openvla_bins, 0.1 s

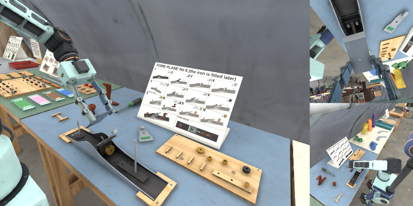R -176 29 536, 53 85 -8, 59 -30 75, 59. Base. Camera 423, 4 -91 -41

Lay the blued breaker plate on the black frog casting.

128 129 128 128 128 128 92 128 128 128
